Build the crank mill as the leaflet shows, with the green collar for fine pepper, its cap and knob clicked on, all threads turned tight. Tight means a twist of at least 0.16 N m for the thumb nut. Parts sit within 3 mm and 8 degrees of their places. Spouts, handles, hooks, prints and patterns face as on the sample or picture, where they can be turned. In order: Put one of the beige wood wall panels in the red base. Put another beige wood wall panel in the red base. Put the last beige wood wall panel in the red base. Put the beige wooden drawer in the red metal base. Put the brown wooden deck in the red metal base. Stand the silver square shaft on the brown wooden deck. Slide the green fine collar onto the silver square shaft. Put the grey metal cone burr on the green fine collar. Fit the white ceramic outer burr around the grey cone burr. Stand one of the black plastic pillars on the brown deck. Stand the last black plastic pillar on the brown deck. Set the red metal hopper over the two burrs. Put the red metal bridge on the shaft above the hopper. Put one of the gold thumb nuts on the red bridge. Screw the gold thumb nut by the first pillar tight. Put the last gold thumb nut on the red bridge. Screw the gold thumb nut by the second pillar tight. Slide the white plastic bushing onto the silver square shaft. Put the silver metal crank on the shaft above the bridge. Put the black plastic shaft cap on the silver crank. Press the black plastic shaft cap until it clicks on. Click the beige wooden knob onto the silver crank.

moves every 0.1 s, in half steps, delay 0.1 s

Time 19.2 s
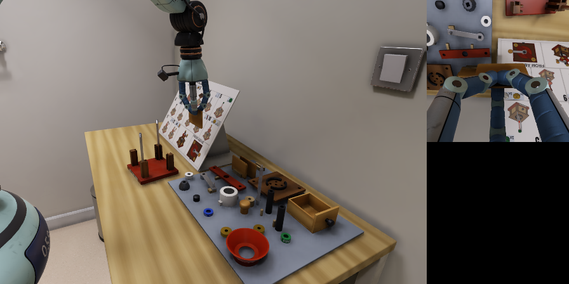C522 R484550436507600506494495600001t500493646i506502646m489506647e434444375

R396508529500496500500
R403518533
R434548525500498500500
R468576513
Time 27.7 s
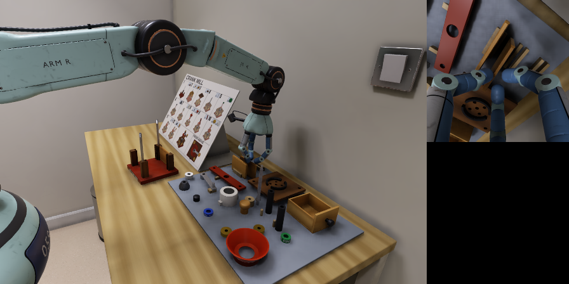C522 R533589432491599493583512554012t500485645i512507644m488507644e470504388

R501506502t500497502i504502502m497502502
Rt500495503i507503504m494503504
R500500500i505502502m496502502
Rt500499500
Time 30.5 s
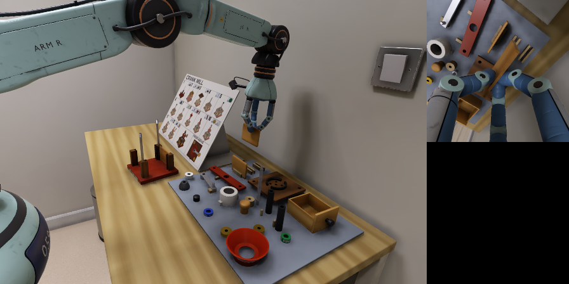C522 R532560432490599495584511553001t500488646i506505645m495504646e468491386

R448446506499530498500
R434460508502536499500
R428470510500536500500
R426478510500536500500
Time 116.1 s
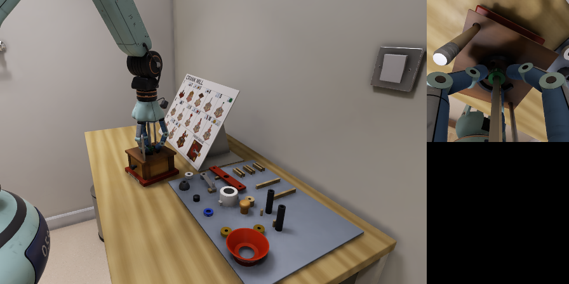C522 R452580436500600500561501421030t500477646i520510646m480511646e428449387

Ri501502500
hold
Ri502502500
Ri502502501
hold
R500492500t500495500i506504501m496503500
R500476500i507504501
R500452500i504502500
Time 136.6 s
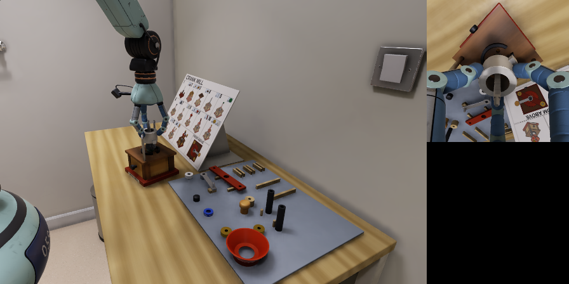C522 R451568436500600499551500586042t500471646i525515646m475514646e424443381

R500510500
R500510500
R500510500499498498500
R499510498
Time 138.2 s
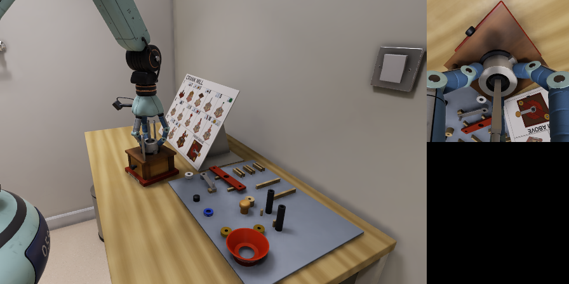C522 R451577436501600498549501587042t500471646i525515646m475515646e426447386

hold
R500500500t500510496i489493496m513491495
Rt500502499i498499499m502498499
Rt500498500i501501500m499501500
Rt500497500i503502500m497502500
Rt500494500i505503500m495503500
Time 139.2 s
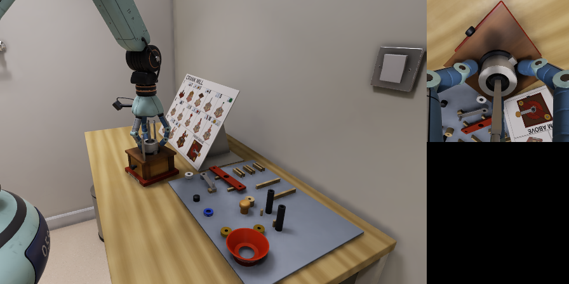C522 R451577436501600499549501587058t500463647i532518646m468519647e426447386

hold
R500488500
R500476500
R498470501i500500501
R498472501
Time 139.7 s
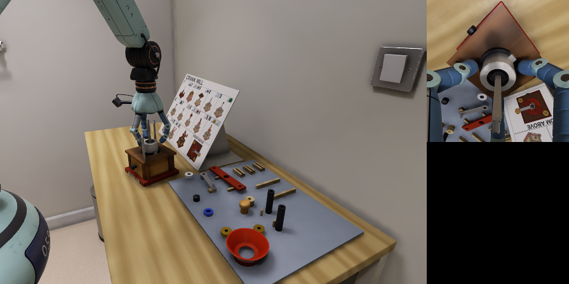C522 R451573436501600499549501587058t500463647i532518646m468519647e426446385

R500484500
R500494500
hold
R500500500
R500498500t500506500i494497500m505497500
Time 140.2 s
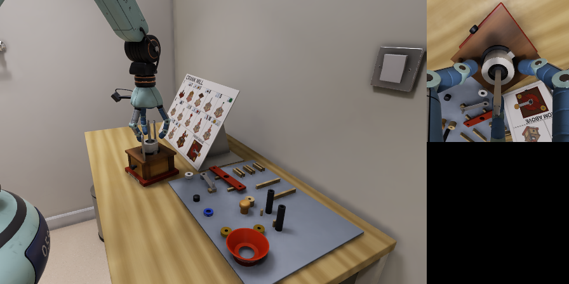C522 R451570436501600499549501587058t500463647i532518647m468519647e424444383

R500484500t500512500i489494500m511494500
R500466500t500512500i489493500m511494500
R500442500t500502500i496497499m503498499
R503424497t500507498i489494496m510494496
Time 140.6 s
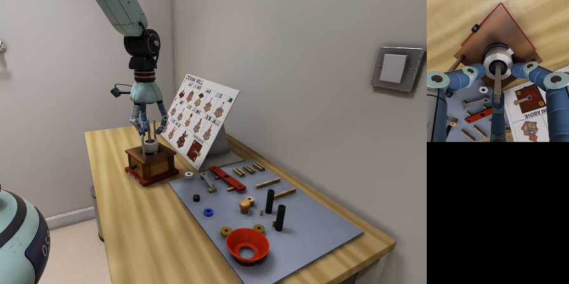C522 R451565436501600499549501587036t500475647i522513647m478513647e423443381

R523424485t500503499i495497498m504497498
R546436473t500510497i489494496m511493496
R570466460t500500501i502501502m498501502
R586494451500500500500t500503499i497498499m503498499
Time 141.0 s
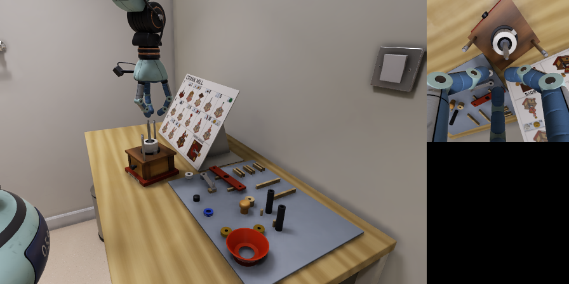C522 R458550432501600499549501587019t500481645i514508644m485509644e421437372

R593512447t500497502i506503503m495503503
R591518448
R591522448500500500500
R589522448
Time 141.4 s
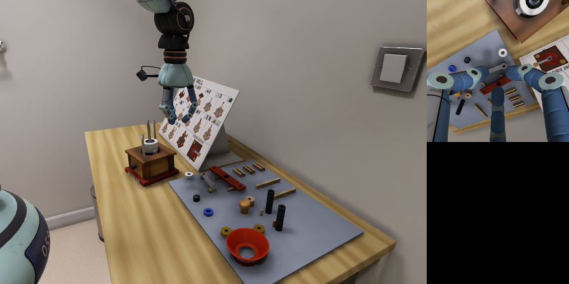C522 R478553420500600499549501587027t500479646i518510646m481511646e429438369

R590524450
R588526451
R589530448
R587530449
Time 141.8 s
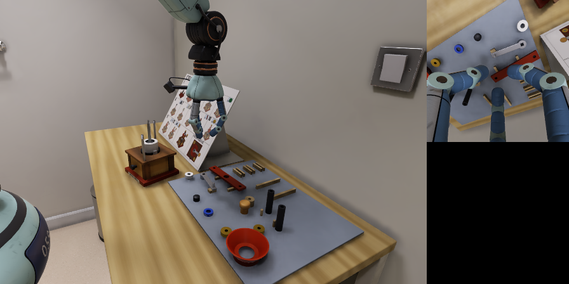C522 R497558409500600499549501587028t500478647i519511647m481511647e439443367

R587530449
R587532449501500498500
R588534451
R586536451
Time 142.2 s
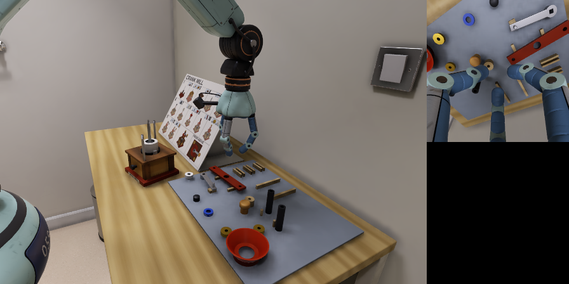C522 R517565397500600500549500587028t500478647i519511647m481511647e452451365

R581540455500500500500
R575544456
R559544467
R541542476
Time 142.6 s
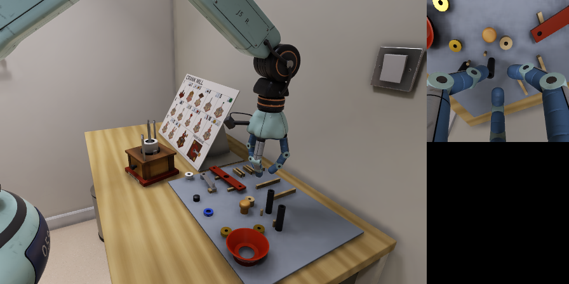C522 R534574387499600500549500587028t500478647i519511647m481511647e464462362

R523534485
R511524495
R504512499
hold
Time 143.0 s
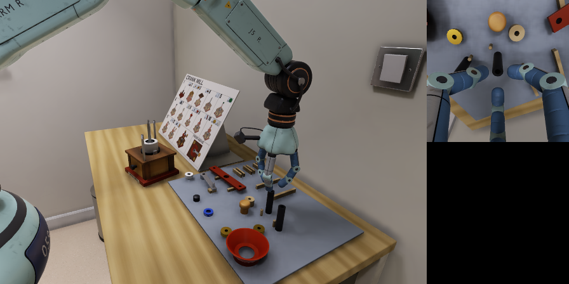C522 R538581385500600500549500587028t500478647i519511647m481511647e470469361

hold
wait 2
R500510500
R500520500
R500528500
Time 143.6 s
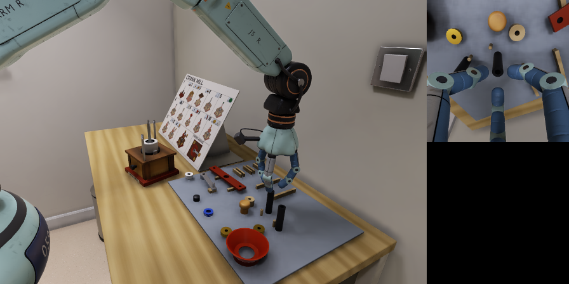C522 R538581385500600500549500587028t500478647i519511647m481511647e470470362

R500530500
R500526500
R502516499502500499500
R500508500
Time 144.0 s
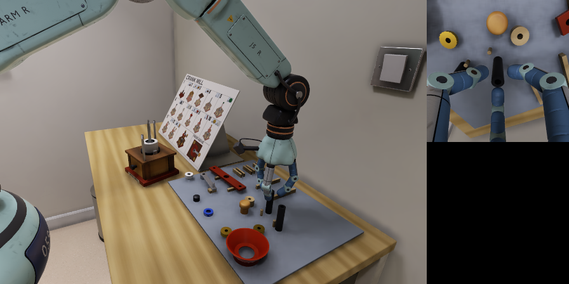C522 R538587385500600500549500587028t500478647i519511647m481511647e472473362

hold
hold
R500500500
Rt500505500i495497500m504498500
hold
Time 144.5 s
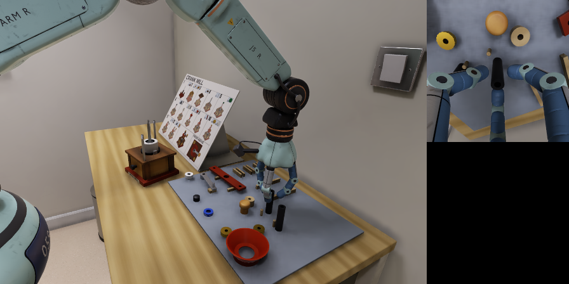C522 R538588385500600500549500587028t500478647i519511647m481511647e472474362

Rt500505500i495497500m505497500
Rt500505500i495497500m505497500
Rt500505500i495497500m505497500
Rt500505500i495497500m505497500
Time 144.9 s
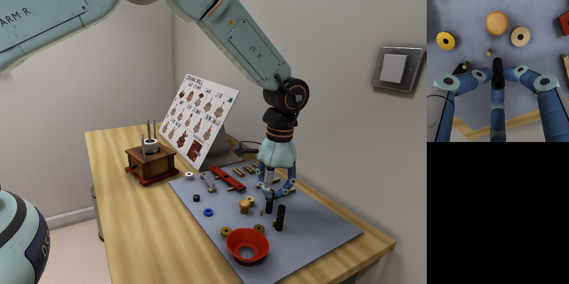C522 R538588385500600500549500587015t500485647i514507647m486508647e472474362

Rt500501499i497499498m502499499
Rt500507496i490494494m509495494
Rt500513493i483490489m516491489
Rt500516491i479488486m520488486
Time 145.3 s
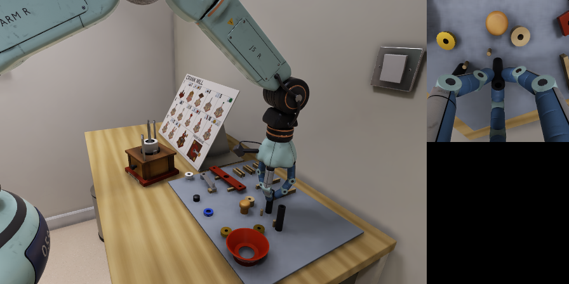C522 R538588385500600500549500587012t500486646i512507647m488507646e472474362

Rm519489488
Rm518490489
hold
Ri479488486
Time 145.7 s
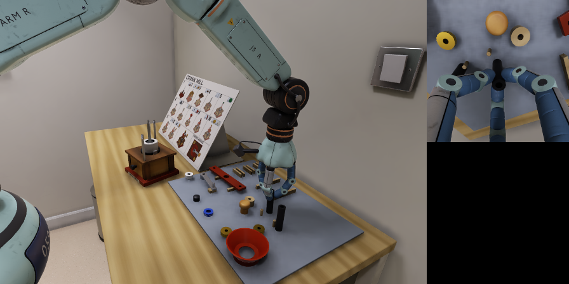C522 R538588385500600500549500587010t500488646i512507647m489506645e472474362

hold
R500498500
R498486501
R492472502
R475456509
R455448517i479487486m519491489
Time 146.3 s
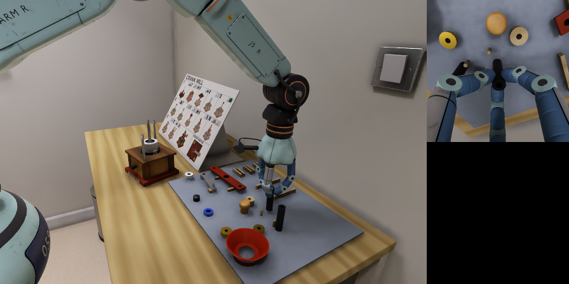C522 R538585385500600500549499587010t500488646i512507647m489506645e471471362

R436444524
R423446530501500502500
R417450531
R415456532501500504500
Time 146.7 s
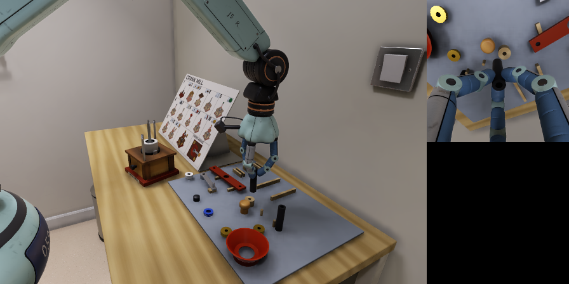C522 R525574390501600501549499587010t500488646i512506647m489506646e460458363

R414458532
R416460534
R414462534501500502500
R412462533
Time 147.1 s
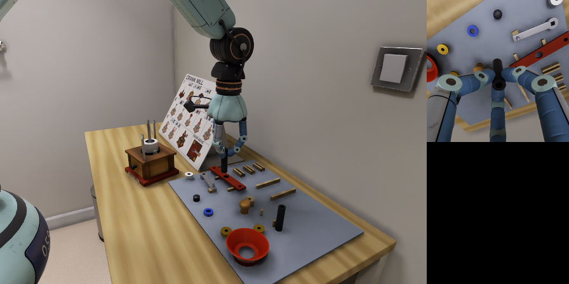C522 R507564397500600501549499587010t500488646i512506647m489506646e447447363

R414462532503500503500
R412464533
R412466533
R412468535
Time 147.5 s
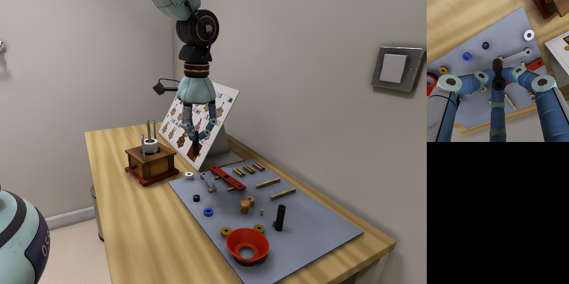C522 R487556404499600503549498587010t500488646i512506647m489506646e434438362

R410468535501500504500
R412470533
R414472532
R419478531
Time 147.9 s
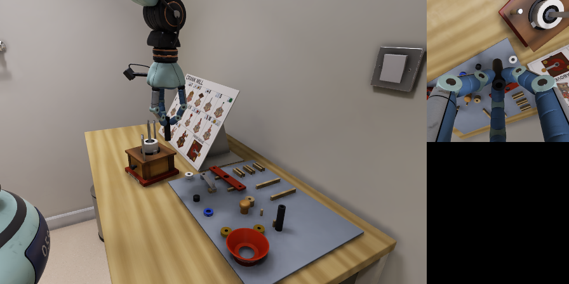C522 R468549412498600503549498587010t500488646i512506647m489506646e422433360

R433486527m518492489
R448496521503500503500
R466504514
R481510507501500502500
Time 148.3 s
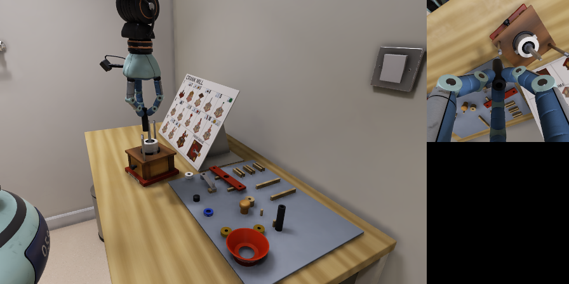C522 R453546418497600504549498587010t500488646i512506647m489507646e416430358

hold
hold
hold
hold
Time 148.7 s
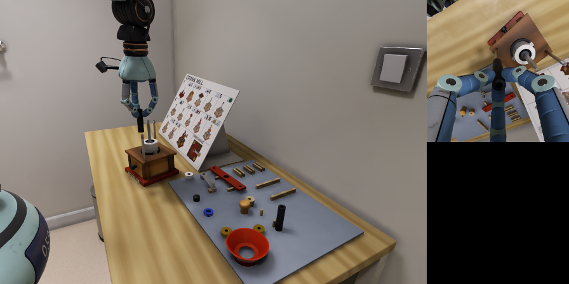C522 R450548419497600504549498587010t500488646i512506647m489507646e415430359

R500502500
R502508499
R502510499501500498500
R502510499
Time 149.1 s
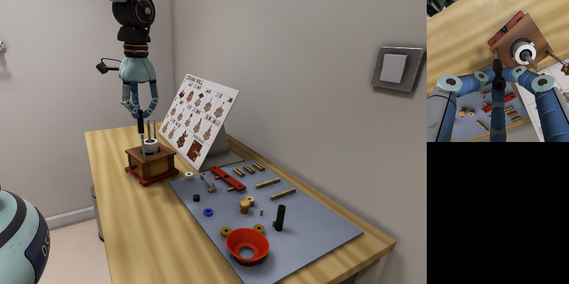C522 R451549419497600504549498587010t500488646i512506647m489507646e416431360

R501510498
R499510498
R500510500t501514493i478488485
R500510500
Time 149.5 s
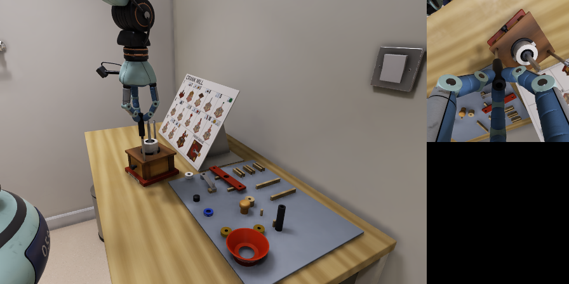C522 R451551419497600505549497587010t500488646i512506647m489507646e416431360

R500510500
R500508500
R500508500
R500510500
